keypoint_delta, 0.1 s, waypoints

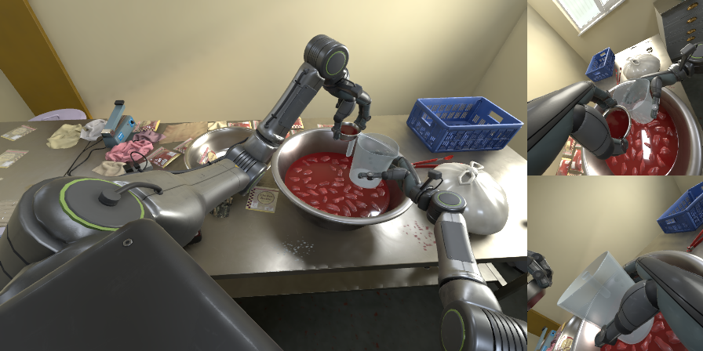R 344 530 603, -83 21 51, 52 0 85, 106, tips 17 -10 148, 25 115 149, 5 113 150, -14 112 145, -33 107 130. L 242 402 602, 0 100 -1, -87 -1 -50, 54, tips 17 -19 148, 29 -91 149, 8 -91 149, -12 -51 66, -26 -50 60. Camera 830, 0 69 72, 100 0 0

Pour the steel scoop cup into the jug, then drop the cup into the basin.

R499498500509503513494503486t498527504i500482502m501487500r501496500l500499501 L584498486512500509487499496t502480497i499509498m500510498r500500500l501501501
